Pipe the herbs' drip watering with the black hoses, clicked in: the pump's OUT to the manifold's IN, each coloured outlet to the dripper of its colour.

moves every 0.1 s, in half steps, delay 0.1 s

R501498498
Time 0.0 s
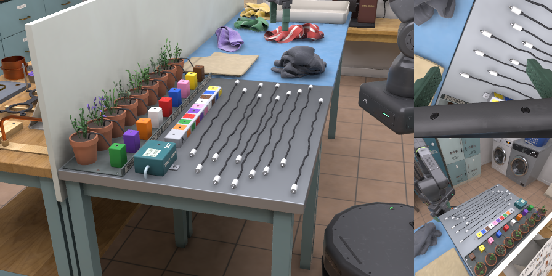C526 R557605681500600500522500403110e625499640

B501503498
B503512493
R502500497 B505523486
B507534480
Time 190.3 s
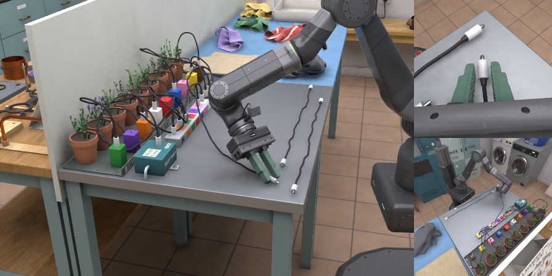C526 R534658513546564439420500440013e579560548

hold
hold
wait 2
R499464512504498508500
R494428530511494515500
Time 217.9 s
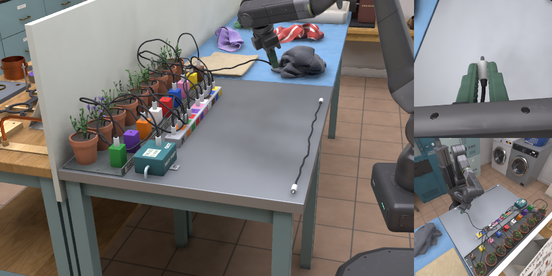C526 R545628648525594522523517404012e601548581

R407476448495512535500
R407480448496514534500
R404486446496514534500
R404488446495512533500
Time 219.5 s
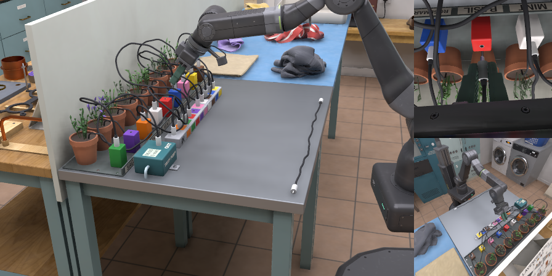C526 R465633618442579518472501404012e580560573

R485524507
R497508505
R502498501
hold
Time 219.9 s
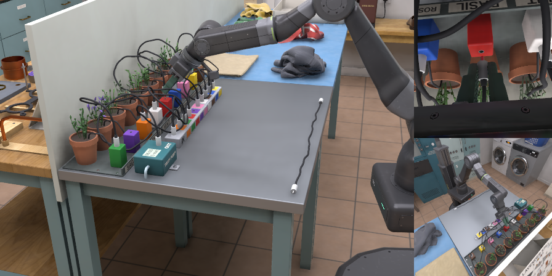C526 R461638620439577519471500404012e577562574

hold
hold
R503504499499502502500
R503508499
R502512501
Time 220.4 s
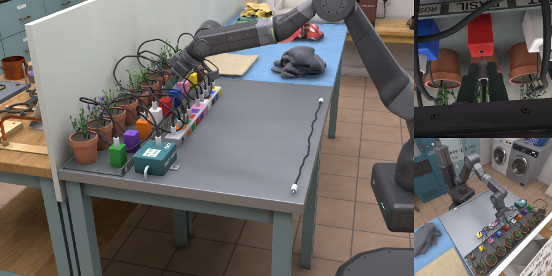C526 R461639620439577519470500405012e577562574

R503516499
R501522498499500497500
R501530498499500494500
R503542499498500492500
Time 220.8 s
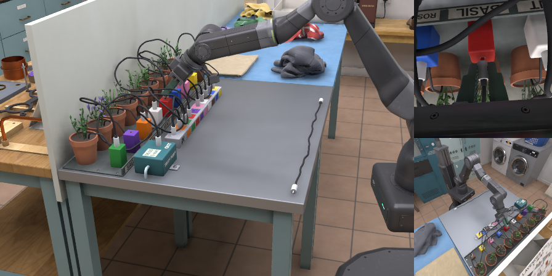C526 R461641620439577519470500405012e576563574

R503552499497500491500
R503548499
R503546499
R504544498
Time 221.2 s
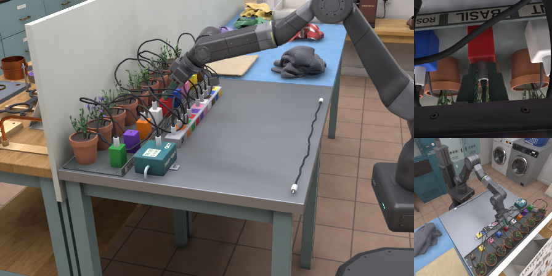C526 R461642620438576519470500404012e575564575

R506536499497500491500
R504518498499500494500
R503498499500500500500
R503494499
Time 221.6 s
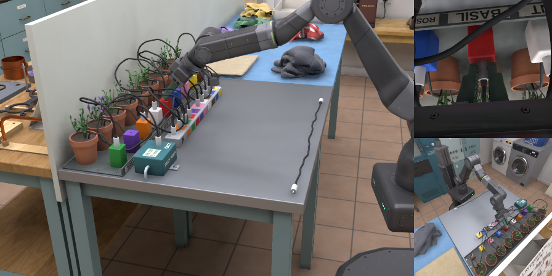C526 R461642620438576519470500404012e576563574

R503492499
hold
hold
R503492499502500501511
hold
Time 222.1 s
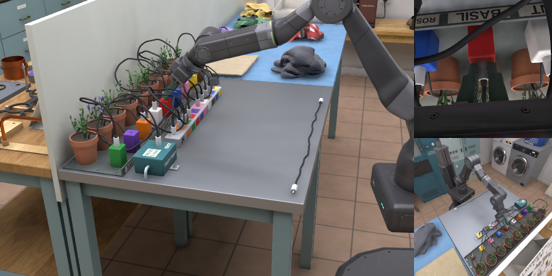C526 R461642620438577519470500404012e576563574

hold
R503492499499500502500
hold
hold
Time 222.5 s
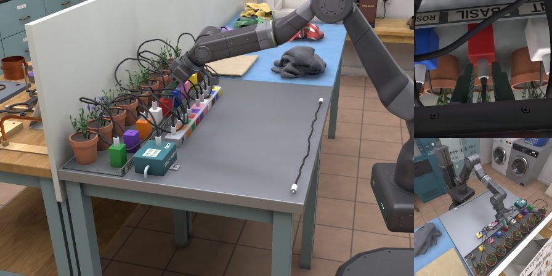C526 R461641620438576519470499404023e577562574

R516486494501500498500
R542454488502498497500
R563434483504494491500
R571440485508486481500
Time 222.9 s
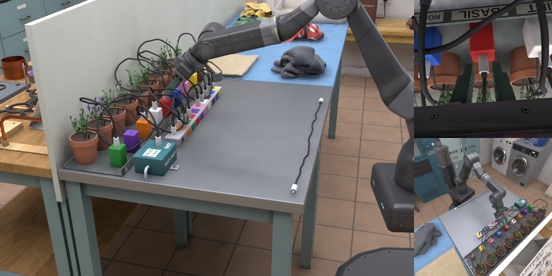C526 R467635619439577519472501404023e584556572

R571452488511482474497
R573458489512480472500
R576466489512480472500
R580478489512480472500
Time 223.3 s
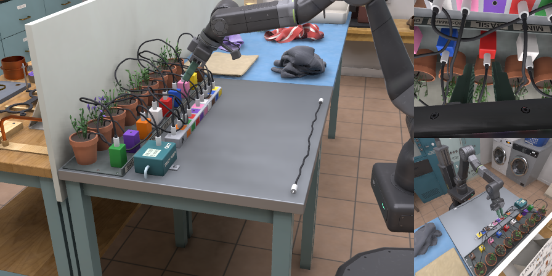C526 R483625616451585518486513402020e595550570

R583492492513480470500
R586502491513482470500
R589508491510482471500
R591510492510480471500
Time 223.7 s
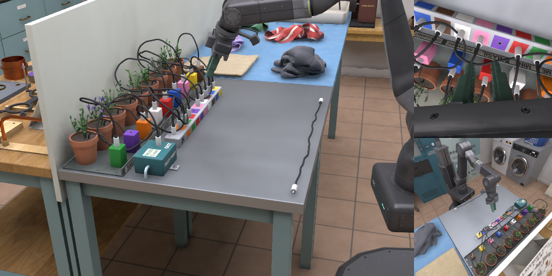C526 R501623614468592521504524403020e603545568

R589512493513480470500
R589512491513480470500
R589510491512480472500
R589508493512482472500
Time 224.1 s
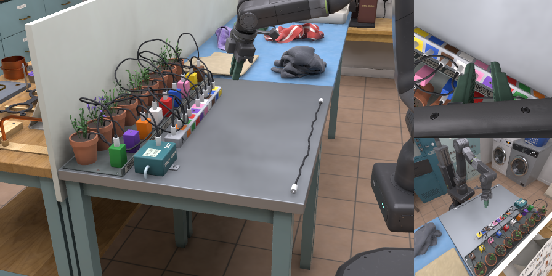C526 R520626613484595526525529408020e612542565

R589510493512482472500
R588510492512480472500
R588508492512480472500
R589508493512482472500
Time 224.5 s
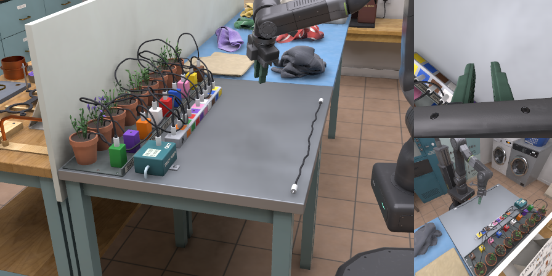C526 R539628611500594534544530416020e621539563

R589508493512482472500
R587508494513480470500
R584510497513480470500
R582512501512480472500
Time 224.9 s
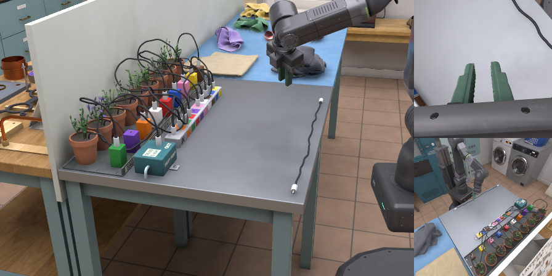C526 R558630610514589544562527426020e630538561

R575516508512482472500
R565522518512482472500
R555530530510480471500
R547538542512480472500
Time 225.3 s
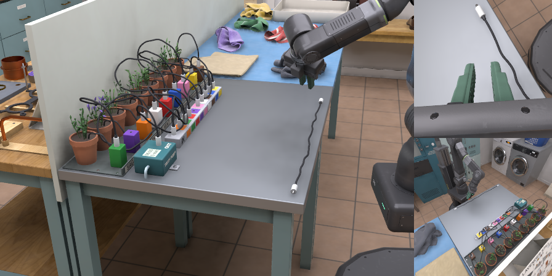C526 R574635613524580554577518439020e632537560

R538542550512482472500
R534546557512482472500
R529546556511482476500
R525544551508486481500
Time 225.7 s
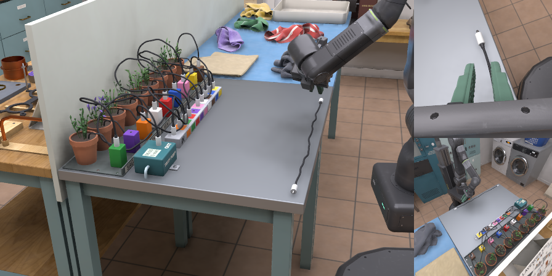C526 R582644625532569565587505452020e621539564

R518532537505492489500
R510514517
hold
hold
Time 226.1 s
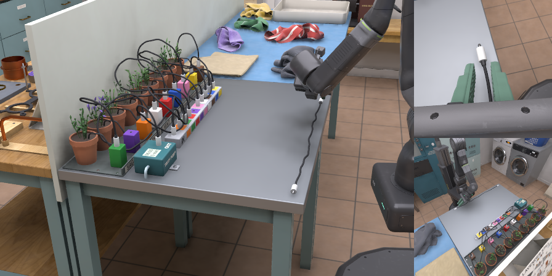C526 R585650631533565569590500456020e617541567

hold
R503504509501490498500
R508510520501480498500
R514518529500478500500
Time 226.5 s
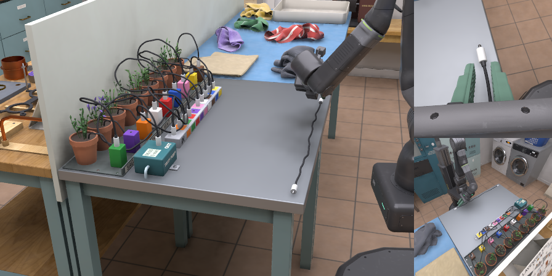C526 R585650633530564571592500461020e617541568

R516522533500482500500
R513528531
R509530526
R504520515
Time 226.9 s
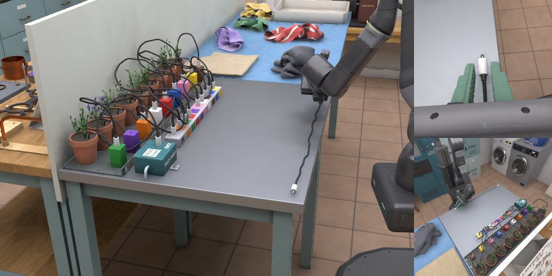C526 R588656639523564573596500471020e615542573

R502510504
hold
hold
hold
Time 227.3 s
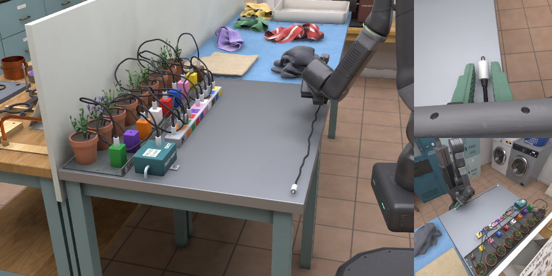C526 R588658641523564574596500471020e614542574

R501502498500500500480
hold
hold
hold
hold
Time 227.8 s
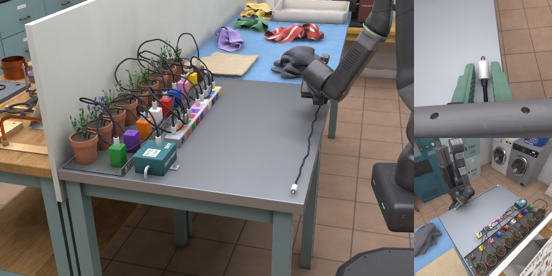C526 R588658641523564574596500471013e614542574

hold
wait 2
R493466495494506508500
R484436491490512518500
R469440486489518524500
